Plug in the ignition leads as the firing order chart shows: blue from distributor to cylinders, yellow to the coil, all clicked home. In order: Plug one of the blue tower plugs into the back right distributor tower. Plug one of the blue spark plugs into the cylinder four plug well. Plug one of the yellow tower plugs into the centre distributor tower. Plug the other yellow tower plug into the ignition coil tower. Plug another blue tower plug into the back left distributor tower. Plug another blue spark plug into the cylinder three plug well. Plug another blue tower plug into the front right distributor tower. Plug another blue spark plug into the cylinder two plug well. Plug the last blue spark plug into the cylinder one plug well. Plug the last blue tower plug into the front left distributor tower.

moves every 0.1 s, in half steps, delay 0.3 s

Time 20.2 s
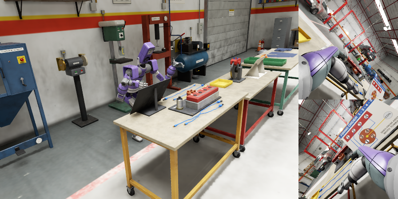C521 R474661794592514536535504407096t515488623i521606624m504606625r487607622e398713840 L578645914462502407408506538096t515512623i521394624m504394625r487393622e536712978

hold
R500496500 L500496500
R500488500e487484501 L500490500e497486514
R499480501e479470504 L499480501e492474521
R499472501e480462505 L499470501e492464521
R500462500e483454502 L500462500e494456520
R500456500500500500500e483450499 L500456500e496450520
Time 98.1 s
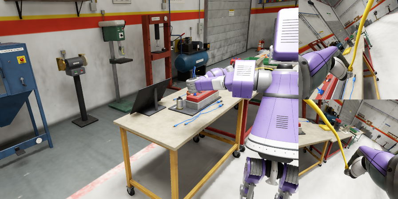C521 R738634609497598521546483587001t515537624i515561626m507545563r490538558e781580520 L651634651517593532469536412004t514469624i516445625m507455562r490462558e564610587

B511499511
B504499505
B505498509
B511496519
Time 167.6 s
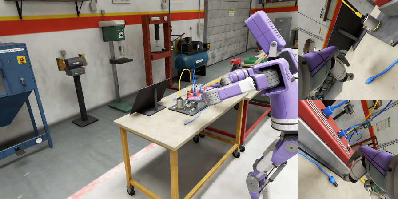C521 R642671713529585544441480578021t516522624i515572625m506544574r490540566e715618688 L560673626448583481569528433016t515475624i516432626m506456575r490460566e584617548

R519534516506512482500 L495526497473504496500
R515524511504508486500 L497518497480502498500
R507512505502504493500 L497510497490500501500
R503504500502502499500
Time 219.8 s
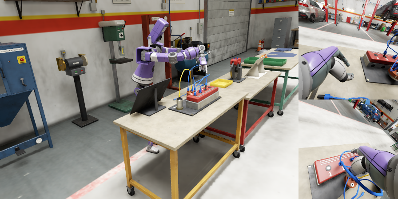C521 R623631759503600508494508400032t515540622i524628612m507545563r490538558e549596773 L638649842468572438410499545015t515474624i515432625m507457574r490460566e583605940

hold
hold
hold
hold
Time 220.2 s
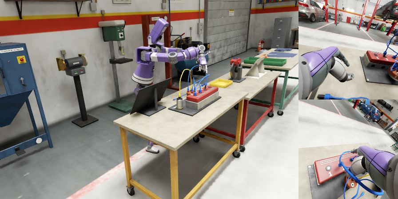C521 R623631759503600508494508400032t515540622i524628612m507545563r490538558e549596773 L638649842468572438410499545015t515474624i515432625m507457574r490460566e583605940

hold
hold
hold
hold
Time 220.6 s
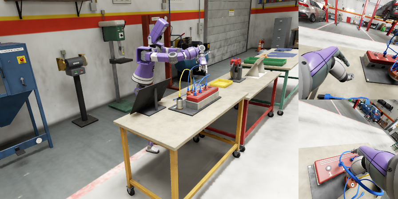C521 R623631759503600508494508400032t515540622i524628612m507545563r490538558e549596773 L638649842468572438410499545015t515474624i515432625m507457574r490460566e583605940

hold
hold
R499486498
R498470496501498497500
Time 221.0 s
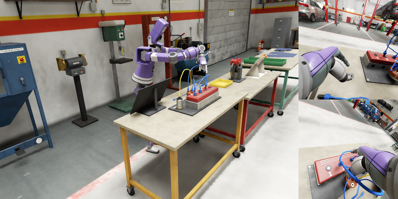C521 R623631759503600508494508400032t515540622i524628612m507545563r490538558e549596773 L638649842468572438410499544015t515474624i515432625m507457574r490460566e583605940

R497454497502498495500
R495448498502498495500
R495444498504496494500
R496444495506496493500e491470484
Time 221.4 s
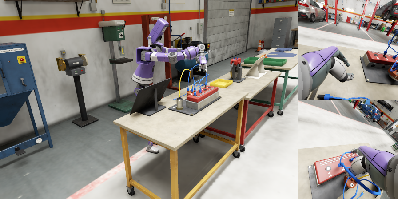C521 R623627759504600508495508400032t515540622i524628612m507545563r490538558e548593772 L638649842468572438410499545015t515474624i515432625m507457574r490460566e583605940

R500450496510494487500e485476476 Le501494502
R505454498513490479500
R508464499517486473500
R509474500518486470500 L500500500
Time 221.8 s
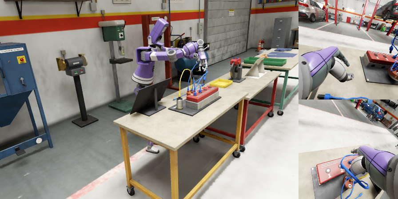C521 R622615758509599512498512401032t515540622i524628612m507545563r490538558e546588768 L638649842468572438410499545015t515474624i515432625m507457574r490460566e583605940

R509480500518486470500
R512478501518486470500
R512480501518486470500
R511480500518486470500
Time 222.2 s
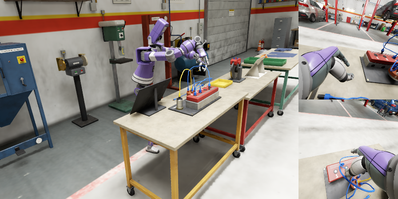C521 R624607759528593525512523403032t515540622i524628612m507545563r490538558e540591760 L638649842468572438410499545015t515474624i515432625m507457574r490460566e583605940

R508484499514488476500
R508490499510492483500
R504494500507496490500
hold
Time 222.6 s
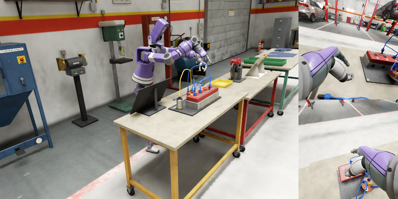C521 R627602759543581540527530409032t515540622i524628612m507545563r490538558e535596754 L638649842468572438410499545015t515474624i515432625m507457574r490460566e583605940

hold
hold
hold
hold
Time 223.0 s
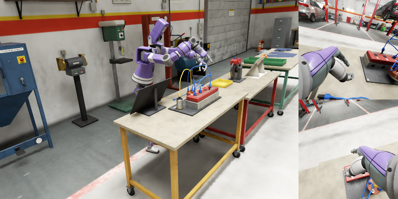C521 R628601759547577544532532411032t515540622i524628612m507545563r490538558e534597753 L638649843468572438410499544015t515474624i515432625m507457574r490460566e583605940

hold
hold
R510500498496492495500t500470502i491473513m499498511r500503508 L506502480498494501500t500506500i500495500
R519502498492484492500t500475502i491467513 L515506459495488502500
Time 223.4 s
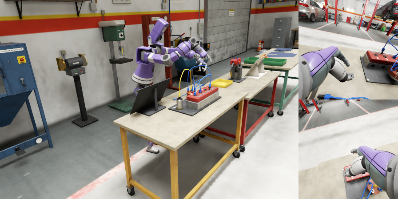C521 R628601759547577544532532411032t515540622i524628612m507545563r490538558e534597753 L638649842468572438410499545015t515474624i515432625m507457574r490460566e583605940

R526504495491478491500i494473509 L520508441493486505500
R533502494490474487500t500494500 L523508429492482506500
R534502494489472485500t500498500i500492500 L525510423492480506500
R533504494489474485500t500502500i500489500 L524510426492480506500e526492434
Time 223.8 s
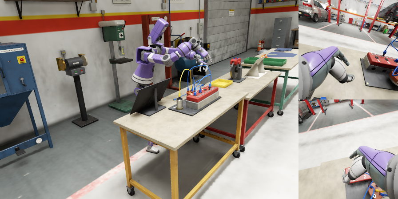C521 R632601759545577546543526414039t515516624i515596626m506543574r490540566e534597754 L640650834471569433408498538023t515480624i515427625m507457574r490460566e586605934

R533504496489474485500t500507500i500490500 L525510423492478506500e521494429
R533502494490474487500t500508500i500489500 L525508428493480505500
R527504497491478489500t500508500i500489500 L519508439493484505500
R518502496494484492500t500501500i500489500 L516506458495488502500
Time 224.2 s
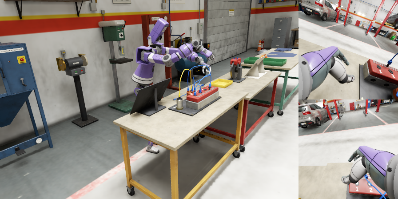C521 R639602758543576548562514423032t515517624i515585626m506543574r490541566e536598755 L646651817479563425403496524023t515480624i515427625m507457574r490460566e591605920

R508500499496492495500t500502500i500494500 L509504481498492501500
R503498501t500502500i500494500 L504500494
Rt500505499i500494499r500500499
Rt500501500i500497500
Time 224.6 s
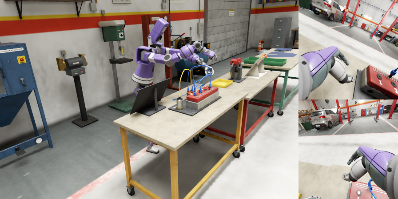C521 R643602757541576550572506431020t515523624i515573626m506543574r490541566e537597757 L649653808483560422401494516023t515480624i515427625m507457574r490460566e592607911

Rt500505499i500493499
Rt501512497i501487496m500500497r500500497
R500500500t500499500i500501500m500501500r500500501
Ri499506501
